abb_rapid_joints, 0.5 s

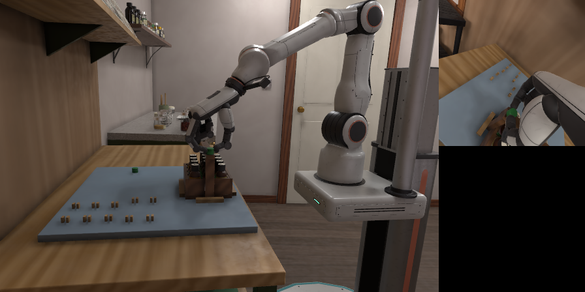R joints -14 -10 127 -13 30 0, 535 134 156, 0 0 -100, 98 18 0, 6, tips 24 46 154, 25 84 156, 9 64 89, -14 61 79, -31 59 72. Torso joints 484. Base. Camera 626 1004 365, -13 -97 -21, -99 13 2
MoveAbsJ [-14.2,-10.3,127.4,-12.7,30.2,0.0], vmax, fine, tool0;
g_MoveTo 6.4;
Set_thumb [24.0,46.3,153.7];
Set_index [25.4,83.6,156.1];
Set_middle [9.1,64.3,88.9];
Set_ring [-14.1,61.0,79.3];
Set_little [-31.0,59.1,71.9];
Set_torso [484.0];
Set_base [0.0,0.0,0.0];

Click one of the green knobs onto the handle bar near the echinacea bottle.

MoveAbsJ [-14.1,-10.0,127.8,-12.5,29.4,0.2], vmax, fine, tool0;
g_MoveTo 0.0;
Set_thumb [27.1,64.9,146.2];
Set_index [29.5,65.2,146.7];
Set_middle [9.1,63.6,89.1];
Set_ring [-14.5,60.7,79.4];
Set_little [-30.2,58.8,72.8];
Set_base [-0.1,0.1,0.0];
